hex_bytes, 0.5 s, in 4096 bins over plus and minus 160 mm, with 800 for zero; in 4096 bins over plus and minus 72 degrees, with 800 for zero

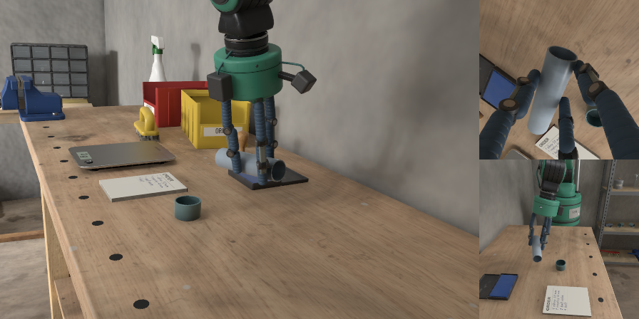R 40 226 710, 14 97 22, 27 18 -94, 51. Camera 1201, 1 29 96, 100 -5 0

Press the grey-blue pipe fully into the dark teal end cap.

70078366A7E898565CABC
